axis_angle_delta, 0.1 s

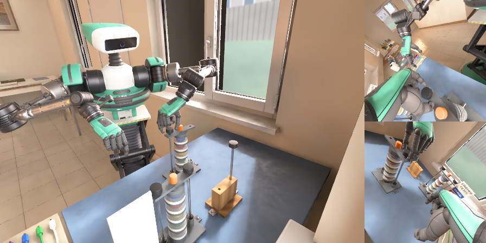R 453 -74 215, 1 0 -100, 76 64 1, 49, tips 15 3 124, 15 90 125, 6 44 75, -10 40 66, -22 39 59. L 451 137 255, -1 -1 -100, 1 100 -1, 27, tips 15 -18 124, 15 -75 126, 6 -44 72, -10 -40 62, -22 -40 57. Base. Camera 1095 -56 583, -85 33 -41, 38 92 -5

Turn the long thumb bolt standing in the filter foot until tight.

right position: 0.0 0.0 0.0; thumb: 0.0 0.0 0.0; index: 0.0 0.0 0.0; middle: 0.0 0.0 0.0; ring: 0.0 0.0 -0.1; little: 0.0 0.0 0.0
left position: 0.0 0.0 0.0; rotation: -0.08 -0.02 1.00 5.6; gripper: 2.7; thumb: 0.0 0.0 0.0; index: 0.0 0.1 0.0; middle: 0.0 0.0 0.2; ring: 0.0 0.0 0.2; little: 0.0 0.0 0.2
base: 0.0 0.0 0.0
